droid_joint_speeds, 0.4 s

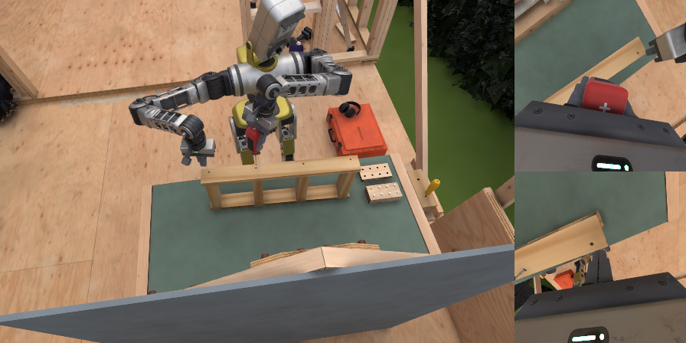R joints 114 73 -88 112 106 -110 62, 357 -333 301, 0 0 -100, -34 -94 0, 0. L joints 117 -4 -75 70 103 -89 23, 411 -149 419, 22 -34 -92, -84 -54 0, 42. Torso joints 470. Base. Camera 1061 -282 1317, -51 11 -85, 27 96 -4

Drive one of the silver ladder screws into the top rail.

[0.00, 0.00, 0.00, 0.00, 0.00, 0.00, 0.00, 0.95, -0.01, 0.00, 0.00, 0.01, 0.00, 0.01, 0.00, 0.82, 0.000, 0.000, 0.000, 0.000]
